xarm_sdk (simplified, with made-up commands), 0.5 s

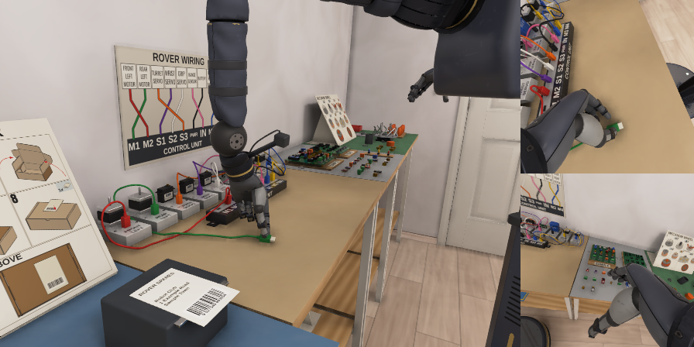R 466 -274 290, -13 32 -94, 92 39 0, 96, tips 15 -12 123, 21 106 124, 4 106 125, -13 107 122, -28 104 102. L 201 462 20, -44 -7 -90, -78 52 34, 9, tips 15 -30 125, 15 -63 126, 7 -45 67, -10 -41 62, -22 -41 56. Base. Camera -440 760 335, 88 -39 -25, -40 -92 2
right.set_servo_cartesian([466.3, -274.1, 289.7, 179.9, -20.0, 112.9])
right.set_gripper_position(850)
right.move_thumb(15.0, -12.1, 123.1)
right.move_index(21.1, 105.7, 124.2)
right.move_middle(4.0, 106.3, 125.3)
right.move_ring(-12.5, 106.7, 121.6)
right.move_little(-28.1, 104.4, 102.2)
left.set_servo_cartesian([200.8, 462.3, 20.1, 159.1, -16.1, -117.6])
left.set_gripper_position(82)
left.move_thumb(15.0, -29.8, 124.6)
left.move_index(15.3, -63.3, 125.6)
left.move_middle(6.9, -44.7, 67.4)
left.move_ring(-9.9, -40.7, 62.3)
left.move_little(-22.1, -40.6, 55.6)
base.move(0.0, 0.0, 0.0)

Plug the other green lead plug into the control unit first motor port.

right.move_ring(-12.6, 106.7, 121.6)
left.set_servo_cartesian([201.3, 461.3, 29.0, 159.0, -16.2, -117.5])
left.set_gripper_position(75)
left.move_thumb(14.8, -30.4, 124.6)
left.move_index(15.0, -63.0, 125.7)
left.move_middle(6.4, -43.3, 73.7)
left.move_ring(-9.9, -40.7, 64.9)
left.move_little(-22.1, -40.6, 58.0)
